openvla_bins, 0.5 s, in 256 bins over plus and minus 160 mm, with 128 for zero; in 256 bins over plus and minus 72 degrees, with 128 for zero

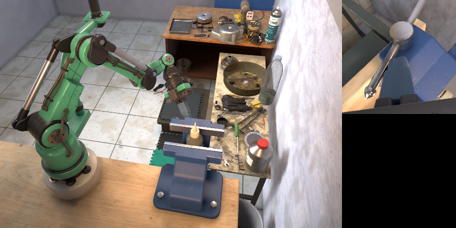R 50 10 787, 36 93 -8, 74 -34 -58, 0. Camera 654, -4 -69 -72

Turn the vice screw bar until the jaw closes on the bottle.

160 172 164 128 129 128 0
